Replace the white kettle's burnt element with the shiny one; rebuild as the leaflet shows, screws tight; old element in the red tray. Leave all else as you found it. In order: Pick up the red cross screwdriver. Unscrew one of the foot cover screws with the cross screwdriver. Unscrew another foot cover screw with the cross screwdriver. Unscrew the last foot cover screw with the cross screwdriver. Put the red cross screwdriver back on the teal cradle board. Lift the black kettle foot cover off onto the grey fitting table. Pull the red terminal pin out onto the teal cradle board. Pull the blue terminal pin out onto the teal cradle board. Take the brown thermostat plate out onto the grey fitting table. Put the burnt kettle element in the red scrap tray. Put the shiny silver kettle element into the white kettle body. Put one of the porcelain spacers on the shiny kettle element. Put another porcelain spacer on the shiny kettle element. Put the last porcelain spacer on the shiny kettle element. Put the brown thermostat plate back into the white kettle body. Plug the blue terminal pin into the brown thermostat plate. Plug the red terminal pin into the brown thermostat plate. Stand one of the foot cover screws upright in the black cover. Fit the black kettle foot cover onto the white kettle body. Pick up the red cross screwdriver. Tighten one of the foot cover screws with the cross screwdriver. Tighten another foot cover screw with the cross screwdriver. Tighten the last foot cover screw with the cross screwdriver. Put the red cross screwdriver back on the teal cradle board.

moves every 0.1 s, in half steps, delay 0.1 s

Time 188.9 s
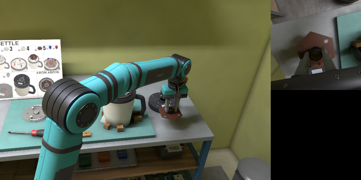C533 R556684491500600500402500481032

R512586497
R504566498
R500544498
R500526498
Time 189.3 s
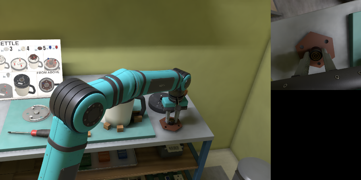C533 R558700491500600500402500481032

hold
hold
hold
R498506498500500500515
hold
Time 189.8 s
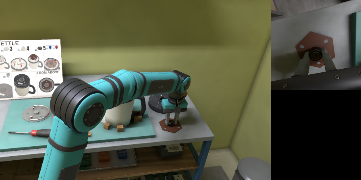C533 R558700491500600500402500481032

hold
hold
R500488496
R500478498
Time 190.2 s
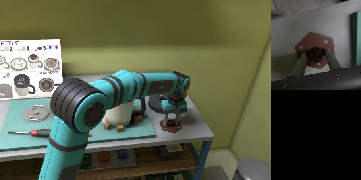C533 R558701491500600500402500481047

R498456498
R494432497
R486410496500500500491
R470396497
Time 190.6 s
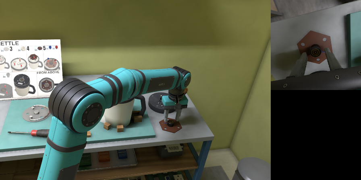C533 R557692491500600500402500481042

R456388497
R444384498
R440382497
R438382497
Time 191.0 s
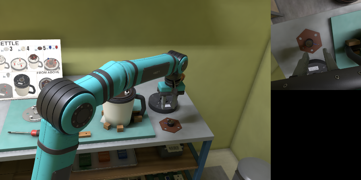C533 R550675491500600500402500481038

R434382497
R430386496
R420394497
R408408496
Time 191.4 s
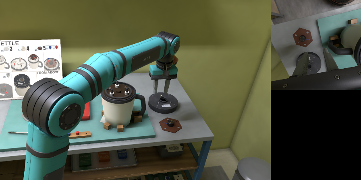C533 R539655491500600500402500481038

R394428496
R382448495
R374468496
R370482496
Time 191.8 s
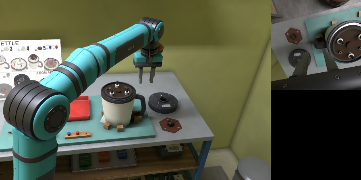C533 R520644490500600500402500481038

R378492497
R394502496
R420512495
R446524496
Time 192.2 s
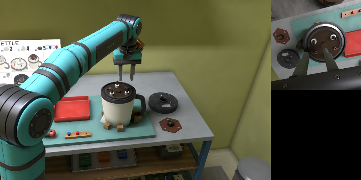C533 R500643490501600500402500481038

R468528497
R484526498
R492518497
hold
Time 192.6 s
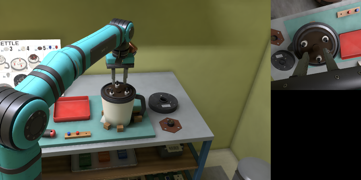C533 R494648490500600500402500481038

hold
hold
hold
R500508498
R500520498
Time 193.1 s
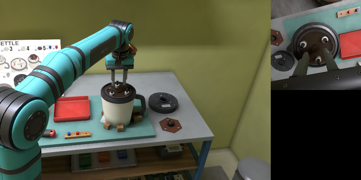C533 R494649490500600500402500481038

R498534498
R498542498
R498536498
R500526498
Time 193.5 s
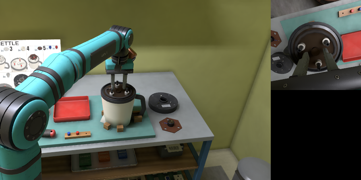C533 R494655490500600499402500481038

hold
R500504496
hold
R498498496502500500462
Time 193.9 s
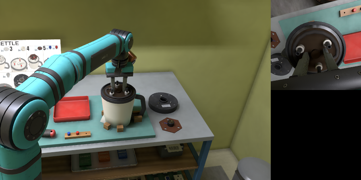C533 R494657490500600500402500481038

hold
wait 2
R500496498
R500486498
R500474498
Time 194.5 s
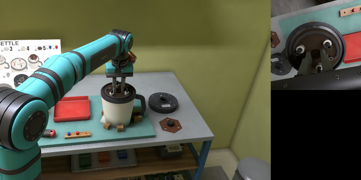C533 R494657490500600500402500481023

R500460498
R498452498
R498448498
R498446498
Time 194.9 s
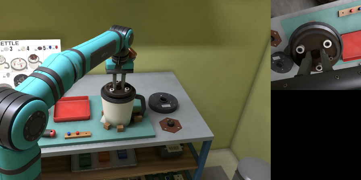C533 R494652490500600500402500481023

R496446498
R490448499500502500500
R478450502500504500500
R459452506500506500500
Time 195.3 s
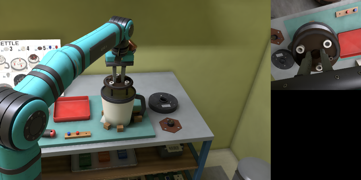C533 R493643491500600500402500481023

R432456513500508500500
R407462520500512500500
R387474524500514500500
R379488525500516500500
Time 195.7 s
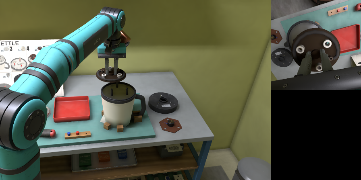C533 R481636493500600500401500487023

R385508522500514500500
R397532519500514502500
R414562517500514502500
R426586514502516502500
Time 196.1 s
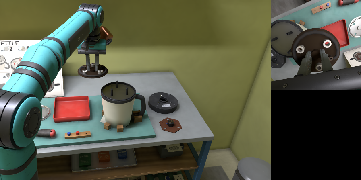C533 R464637497501600500400501494023

R434604511502516500500
R439610509502516500500
R441614510500516500500
R442614512500516502500
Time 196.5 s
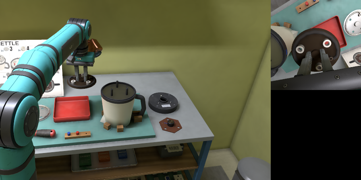C533 R451657500501600500400501505023

R447610510500514502500
R453602509500512500500
R465588504502510500500
R476572501
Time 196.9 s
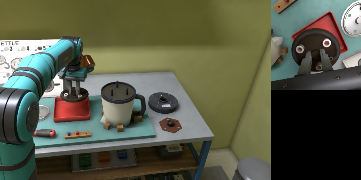C533 R442676503500600499401500513023

R488550499
R494532497
hold
hold
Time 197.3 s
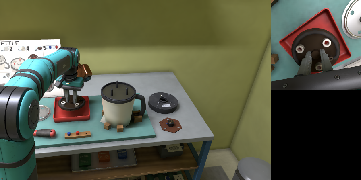C533 R440685503500600500401500515023

hold
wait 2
R498504500
R498514502
R498526504
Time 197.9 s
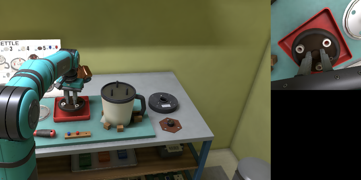C533 R439687503500600500401500515023

R498536502
R498538500
R498536498
R500526498
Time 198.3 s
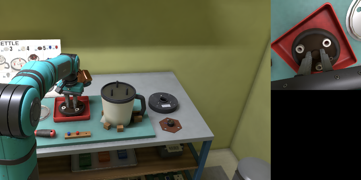C533 R439693504500600500401500515023

R500518498
hold
hold
hold
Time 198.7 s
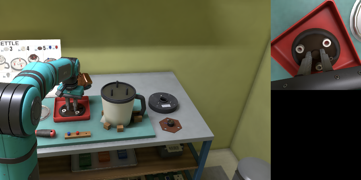C533 R439697504500600500401500515023

R500498498500500500514
hold
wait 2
R498496498
R498486498
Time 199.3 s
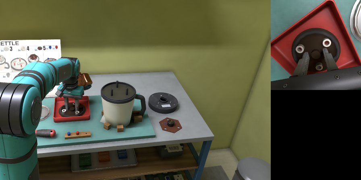C533 R439697504500600500401500515037

R498470498
R500446498
R498430498
R494432497500496500500
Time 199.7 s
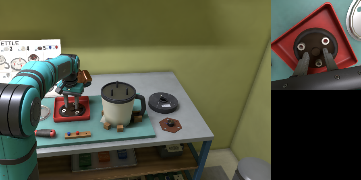C533 R439691504500600500401500515037

R485448494500486500500
R467470490500468500500
R445486486500450500500
R426494482500432500500
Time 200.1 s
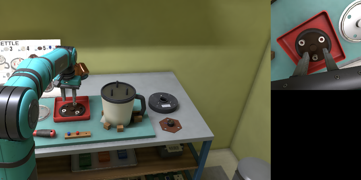C533 R434683503500600500400500500037

R410496480500420500500
R404496477500412500500
R400496477500410500500
R400498477500410502500
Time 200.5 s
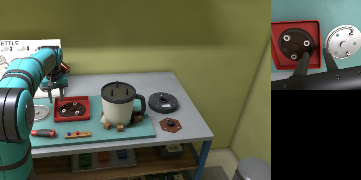C533 R418683500501600500413501451037

R402498479500410502500
R414504481500418502500
R427512484500430502500
R451528489500452502500
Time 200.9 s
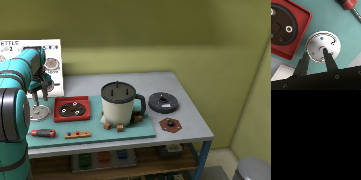C533 R404683497501600500443500418037

R471538493500472502500
R487538495
R496528496
R500514498
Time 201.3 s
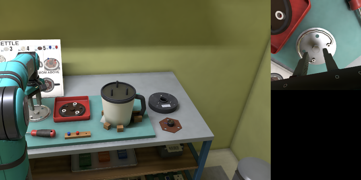C533 R399690496500600500458500409037

hold
hold
hold
R498504498
R496512498
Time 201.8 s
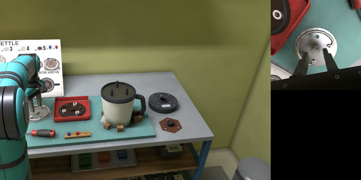C533 R399691496500600500457500409037

R496524500
R498530500
R500526500
R500518498
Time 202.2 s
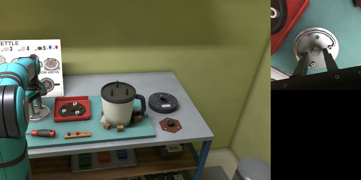C533 R399696496500600500457500410037

hold
hold
hold
R500498498500500498463
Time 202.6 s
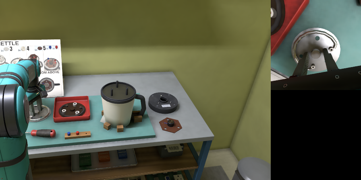C533 R399697496500600500457500410037

hold
hold
hold
R498492498
R500480498
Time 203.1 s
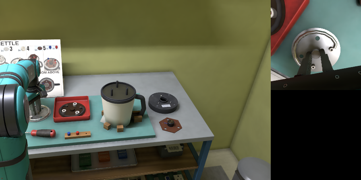C533 R399697496500600500457500410023

R504458496502502500500
R515436496502508500500
R533422496500516500500
R555420496500528500500
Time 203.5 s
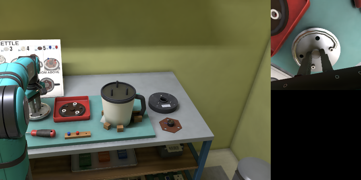C533 R400690496500600500455501411023

R573422494500538500500
R583422493500544500500
R587422491500546500500
R589422492500546500500
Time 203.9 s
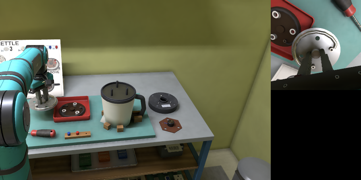C533 R413677495500600500436500423023

R589422492500546498500
R589422492500546498500
R589422494500546498500
R589422492500546498500
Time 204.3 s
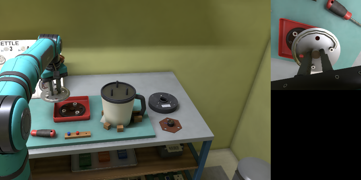C533 R428664494499600500418500443023

R589424492500546498500
R589424492500546498500
R591430492500546498500
R593436492498546500500
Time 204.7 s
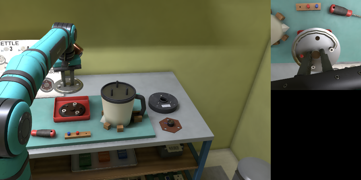C533 R442653493500600501406500465023

R597446492498546500500
R601456493500546498500
R606466491500546498500
R608476490500546498500
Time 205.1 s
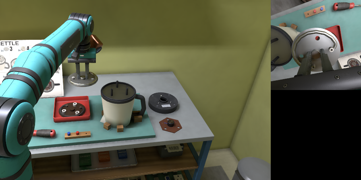C533 R460643492499600500400500495023

R612484490500546498500
R614492490500546498500
R610496492500544498500
R599500493500540500500
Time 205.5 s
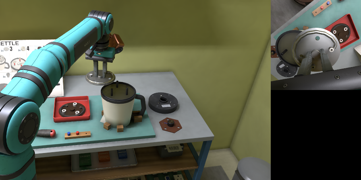C533 R477641491500600500402500520023

R581506493500532498500
R557516494500522498500
R535524496500514498500
R516524498
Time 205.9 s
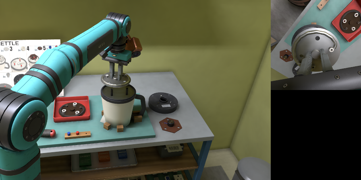C533 R492642490500600500408500539023

R506516497
hold
hold
hold
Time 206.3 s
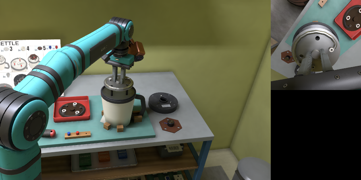C533 R494646490500600500409500542023

R500506498
R500514498500502500500
R500518498
R500516498
